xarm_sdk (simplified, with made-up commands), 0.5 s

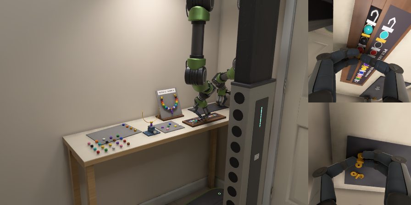R 389 -422 811, -5 1 -100, -15 99 2, 12, tips 0 -15 129, 12 14 130, -12 15 131. L 265 -44 830, -4 -14 -99, 99 11 -5, 2, tips 0 10 129, 12 -9 130, -12 -9 131. Base. Camera -920 1343 1487, 74 -61 -29, -63 -77 -1
right.set_servo_cartesian([389.0, -421.7, 811.5, 179.0, -3.0, -171.1])
right.set_gripper_position(82)
right.move_thumb(0.0, -14.8, 128.7)
right.move_index(11.5, 14.0, 130.2)
right.move_middle(-11.5, 14.9, 130.5)
left.set_servo_cartesian([265.4, -43.6, 829.7, -176.8, 7.5, 96.5])
left.set_gripper_position(13)
left.move_thumb(0.0, 10.2, 129.0)
left.move_index(11.5, -9.1, 130.3)
left.move_middle(-11.5, -8.7, 130.6)
base.move(0.0, 0.0, 0.0)

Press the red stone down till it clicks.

right.set_servo_cartesian([388.6, -421.6, 833.0, 179.0, -3.0, -171.1])
right.set_gripper_position(66)
right.move_thumb(0.0, -13.2, 128.1)
right.move_index(11.5, 13.4, 129.9)
right.move_middle(-11.5, 13.4, 129.9)
left.set_servo_cartesian([265.0, -44.5, 819.4, -176.9, 7.5, 96.5])
left.set_gripper_position(0)
left.move_thumb(0.0, 5.6, 128.0)
left.move_index(11.5, -4.2, 129.4)
left.move_middle(-11.5, -3.7, 129.7)
